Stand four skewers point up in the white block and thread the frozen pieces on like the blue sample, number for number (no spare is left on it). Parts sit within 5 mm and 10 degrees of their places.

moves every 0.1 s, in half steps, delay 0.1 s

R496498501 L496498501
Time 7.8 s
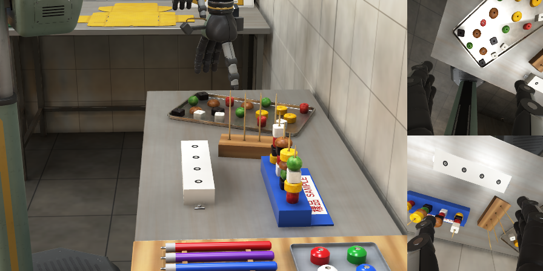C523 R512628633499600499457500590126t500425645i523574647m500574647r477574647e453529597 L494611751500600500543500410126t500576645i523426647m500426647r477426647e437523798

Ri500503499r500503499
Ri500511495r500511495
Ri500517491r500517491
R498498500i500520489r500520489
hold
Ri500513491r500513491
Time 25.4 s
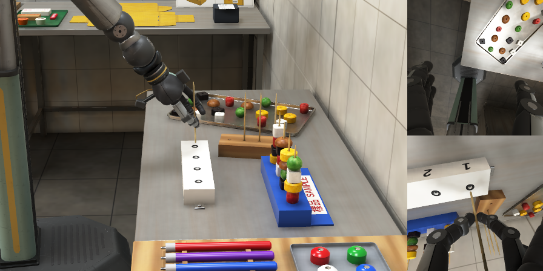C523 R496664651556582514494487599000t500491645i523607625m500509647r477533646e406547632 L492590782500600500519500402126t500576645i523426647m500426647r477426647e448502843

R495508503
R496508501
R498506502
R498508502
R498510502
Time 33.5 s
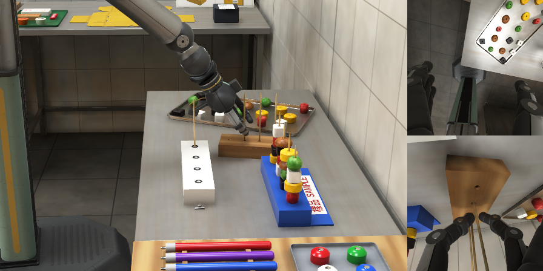C523 R528675666553583513490490599005t500490645i523607625m500513647r477533646e434564640 L492590782500600500519500402126t500576645i523426647m500426647r477426647e448502843

hold
Rm500496499
Rm500497500
Rm500497500
R498492502m500497500
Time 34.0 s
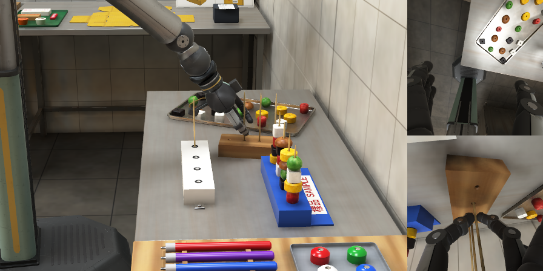C523 R528675666553583513490490599002t500490645i523607625m500510647r477533646e434564640 L492590782500600500519500402126t500576645i523426647m500426647r477426647e448502843

R498484500m500496499
R498476500
R496470499t500501499m500496498
R498466502t500502499
R498464502
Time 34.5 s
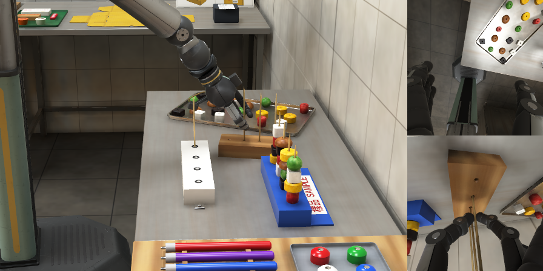C523 R528669665554583513490490599001t500490645i523607625m500508647r477533646e432562638 L492590782500600500519500402126t500576645i523426647m500426647r477426647e448502843

R498468502
R498476502
R498484502
hold
R498498502
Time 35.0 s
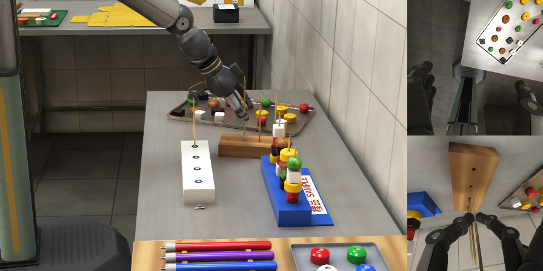C523 R528664665554583513490490599001t500490645i523607625m500508647r477533646e430560637 L492590782500600500519500402126t500576645i523426647m500426647r477426647e448502843

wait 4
R496498501
hold
hold
hold
R490472497
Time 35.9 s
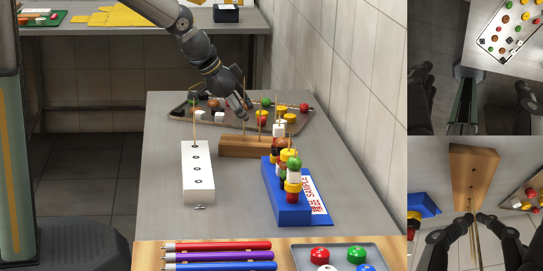C523 R528664665553583513490490599001t500490645i523607625m500508647r477533646e430560637 L492590782500600500519500402126t500576645i523426647m500426647r477426647e448502843

R483446490
R475426478
R466416471500502500500
R453420459
R443432448498502500500
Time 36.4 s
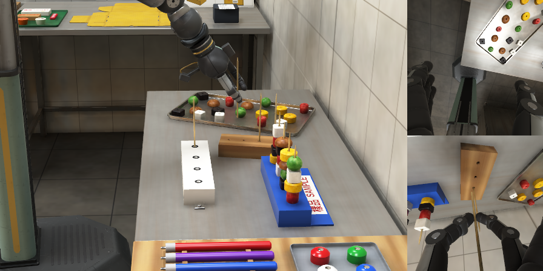C523 R522648660554583513491490599001t500490645i523607625m500508647r477533646e420553634 L492590782500600500519500402126t500576645i523426647m500426647r477426647e448502843

R434454438
R428476434498502502500e428474494
R425496429e437476500
R428510434500502500500e447480501
R441532447
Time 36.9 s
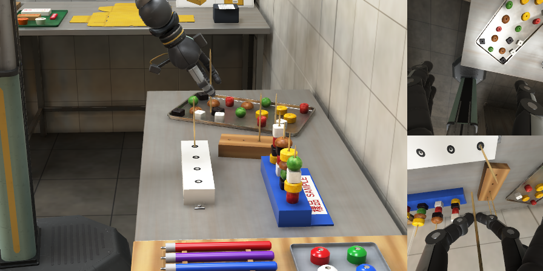C523 R504641642553584511493492599001t500490645i523607625m500508647r477533646e400543632 L492590782500600500519500402126t500576645i523426647m500426647r477426647e448502843

R459548462498502500500
R476572481
R493580495
R498572502
R498556502
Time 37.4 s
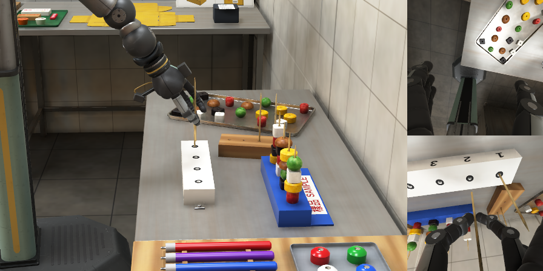C523 R497660635553584510494492600001t500490645i523607625m500508647r477533646e403545631 L492590782500600500519500402126t500576645i523426647m500426647r477426647e448502843

R496530501
hold
hold
hold
hold
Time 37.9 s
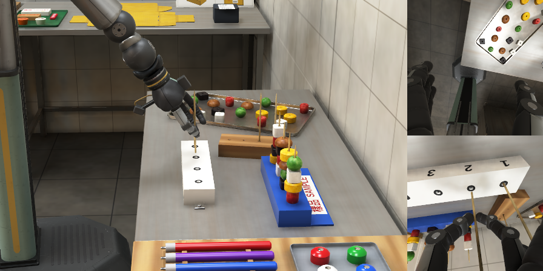C523 R496664634553584509494493600001t500490645i523607625m500508647r477533646e405547631 L492590782500600500519500402126t500576645i523426647m500426647r477426647e448502843

hold
R500498500
hold
hold
hold
R499502504
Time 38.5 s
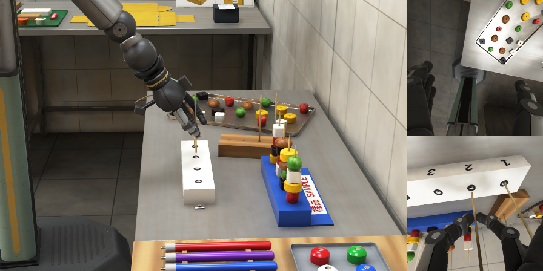C523 R497664634553584509494493600001t500490645i523607625m500508647r477533646e406547632 L492590782500600500519500402126t500576645i523426647m500426647r477426647e448502843

R499508504500502502500
R498510502
R498508502
R498506502
R498508502
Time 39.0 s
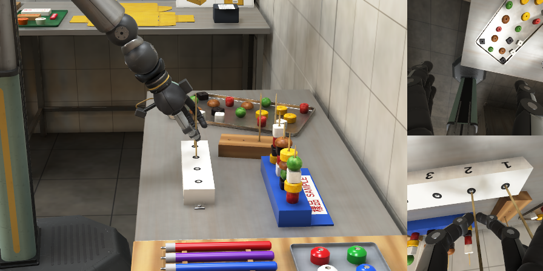C523 R497666635553585509495493600001t500490645i523607625m500508647r477533646e407548632 L492590782500600500519500402126t500576645i523426647m500426647r477426647e448502843

R498512502
R498518502
R496520501
R498520502
R498518502
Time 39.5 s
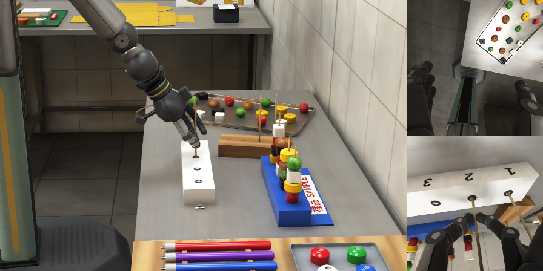C523 R497671635553585509495493600001t500490645i523607625m500508647r477533646e410550632 L492590782500600500519500402126t500576645i523426647m500426647r477426647e448502843

R498514502
R498508502
R498504502
hold
hold
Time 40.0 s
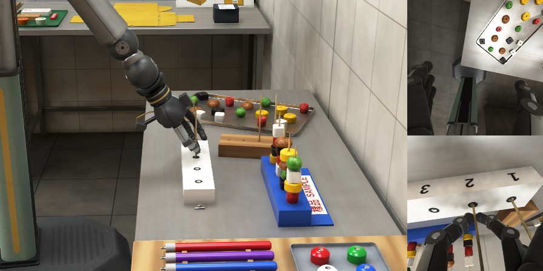C523 R497675635552585509495493600001t500490645i523607625m500508647r477533646e413552632 L492590782500600500519500402126t500576645i523426647m500426647r477426647e448502843

hold
hold
hold
R496496501
hold
hold
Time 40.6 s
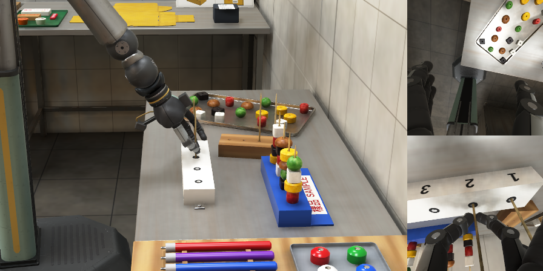C523 R496674635553585509495493600001t500490645i523607625m500508647r477533646e413551632 L492590782500600500519500402126t500576645i523426647m500426647r477426647e448502843

hold
Rt500497499m500502500
hold
Rt500497499m500502500
Rt500497499m500502500
Rt500495500m500502500
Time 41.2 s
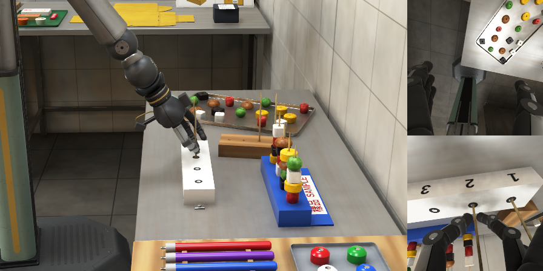C523 R496674635553585509495493600006t500487644i523607625m500510647r477533646e413551632 L492590782500600500519500402126t500576645i523426647m500426647r477426647e448502843

Rt500494501m500502500
Rt500494501m500502500
Rt500495501m500502500
Rm500502500
Rm500502499
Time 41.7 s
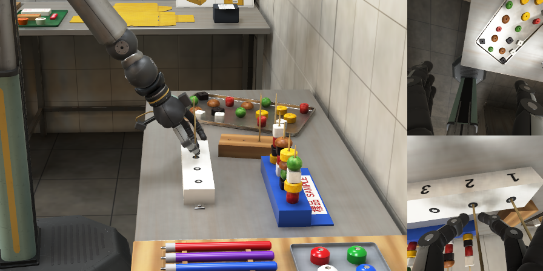C523 R496674635553585509495493600015t500480645i523607625m500513647r477533646e413551632 L492590782500600500519500402126t500576645i523426647m500426647r477426647e448502843

Rm500502499
Rm500502500
R496494501m500504500
R486476498
R474452496m500504500
R470426498m500503501e438468496
R472408498500504498500
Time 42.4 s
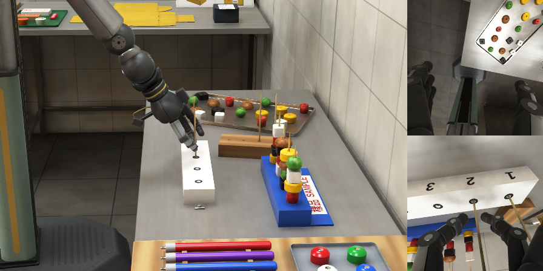C523 R494670634553585509495493600020t500479645i523607625m500517646r477533646e408548632 L492590782500600500519500402126t500576645i523426647m500426647r477426647e448502843

R482398502500508498500
R491400509500510500500m500501500
R497416524502510500500
R499432540502510500500
R502460559500510500500
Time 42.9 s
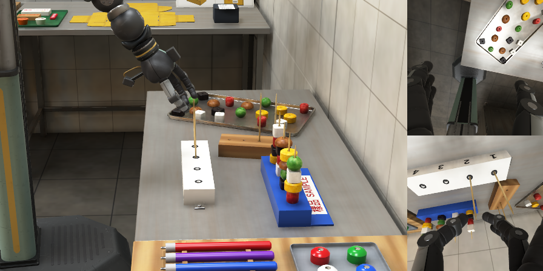C523 R490645636554584505502492600022t500479645i523607625m500519647r477533646e390538633 L492590782500600500519500402126t500576645i523426647m500426647r477426647e448502843

R506480572500512500500
R520492561502512500500
R540498544502510498500
R564504521502510498500
R578510507502514500500
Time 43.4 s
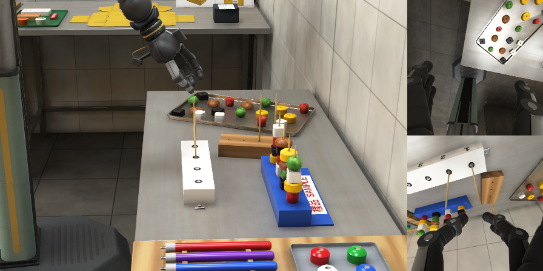C523 R495639650554584500512492599023t500479645i523607625m500520647r477533646e394539632 L492590782500600500519500402126t500576645i523426647m500426647r477426647e448502843

R583524511500516500500
R581540527500514500500
R573552540500514500500
R564558547500512498500
R558562550500510498500
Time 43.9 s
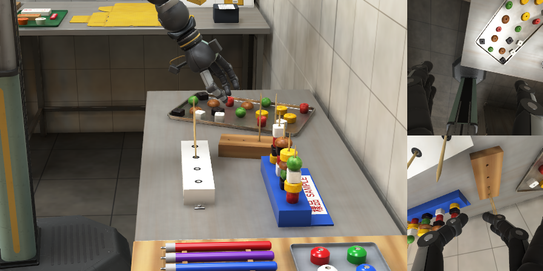C523 R519650657554584493526491596023t500479645i523607625m500520647r477533646e422553634 L492590782500600500519500402126t500576645i523426647m500426647r477426647e448502843

R556564546500508500500
R548554535500506500500
R534542521
R517522508
hold
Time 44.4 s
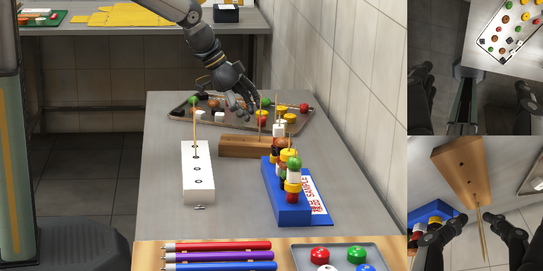C523 R532664666553584491532490594023t500479645i523607625m500520647r477533646e436563640 L492590782500600500519500402126t500576645i523426647m500426647r477426647e448502843

R496496501
hold
R500502502
R512520498
R523536495
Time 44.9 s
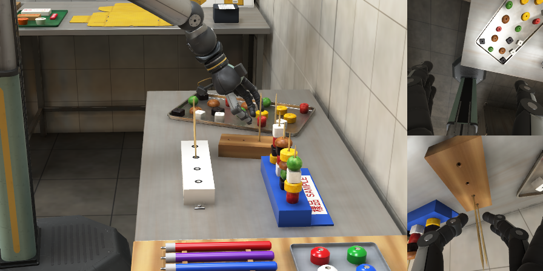C523 R533666666554584491531490594023t500479645i523607625m500520647r477533646e438565642 L492590782500600500519500402126t500576645i523426647m500426647r477426647e448502843

R525540495e532522520
R521532497e530520520
R510516499e516512512
hold
hold
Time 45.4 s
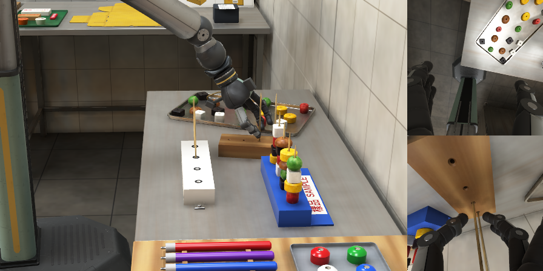C523 R538675665553584491531490594023t500479645i523607625m500520647r477533646e443568645 L492590782500600500519500402126t500576645i523426647m500426647r477426647e448502843

hold
Rt500503501m500498501
hold
hold
Rt500504500m500498500
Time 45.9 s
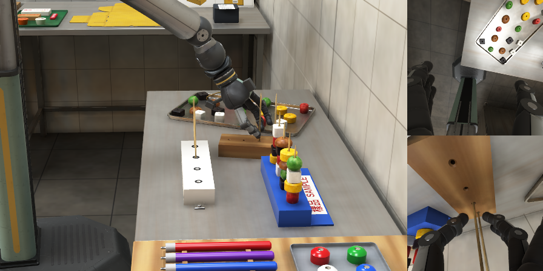C523 R538675665553584491531490594021t500481646i523607625m500519648r477533646e443568645 L492590782500600500519500402126t500576645i523426647m500426647r477426647e448502843

Rt500505500m500497500
Rt500505499
Rt500505499m500497500
Rt500505499m500497500
Rm500497500
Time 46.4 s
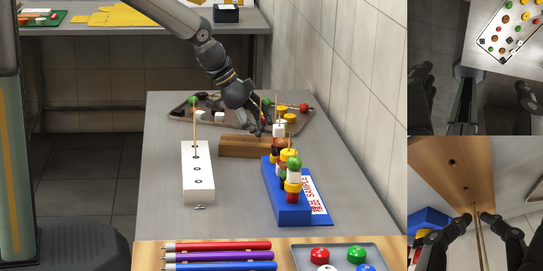C523 R538675665553584491531490594010t500487645i523607625m500515648r477533646e443568645 L492590782500600500519500402126t500576645i523426647m500426647r477426647e448502843

Rm500496500
Rm500496499
Rm500496499
Rm500496499
hold
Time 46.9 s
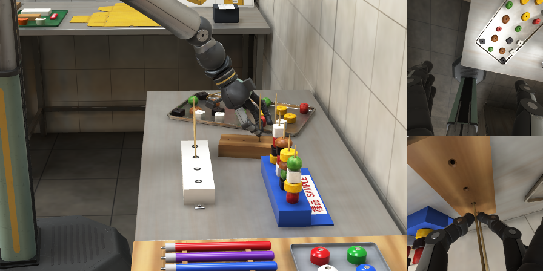C523 R538675665553584491531490594003t500490645i523607625m500511647r477533646e443568645 L492590782500600500519500402126t500576645i523426647m500426647r477426647e448502843

hold
Rt500501500m500496499
Rt500502501
Rt500503500m500495498
Rt500504500
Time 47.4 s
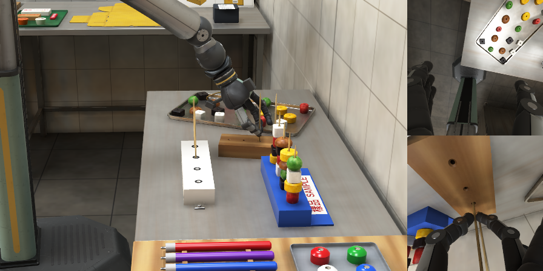C523 R538675665553584491531490594001t500490646i523607625m500509647r477533646e443568645 L492590782500600500519500402126t500576645i523426647m500426647r477426647e448502843

R498492500t500504499
R498486500t500504498
R498476502
R498470502
R498468502
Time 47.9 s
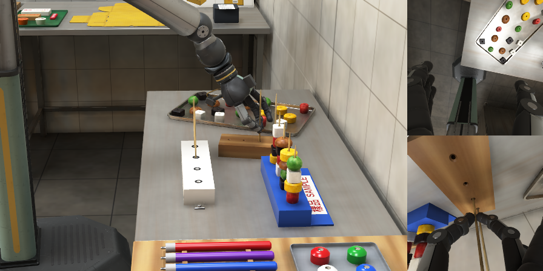C523 R538671664554584491531490594000t500491645i523607625m500509647r477533646e442567644 L492590782500600500519500402126t500576645i523426647m500426647r477426647e448502843

R496468501
R498468502
R498472500
R498484502
R498492502
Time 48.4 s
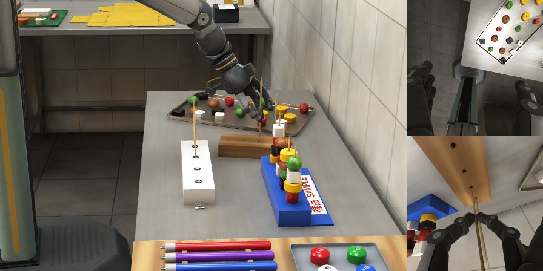C523 R538664664554584491531490594000t500491645i523607625m500509647r477533646e440564642 L492590782500600500519500402126t500576645i523426647m500426647r477426647e448502843

hold
hold
R487486488
R475472474500498498500
R460462456500494498500
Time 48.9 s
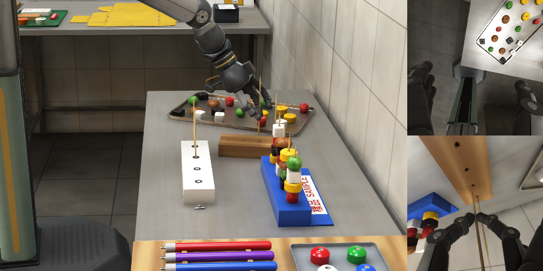C523 R536661662554584491531490595000t500491645i523607625m500509647r477533646e436562640 L492590782500600500519500402126t500576645i523426647m500426647r477426647e448502843

R445460442500492500500
R437460433498488500500
R435460431498486500500
R435460429500486500500
R433458426500486498500
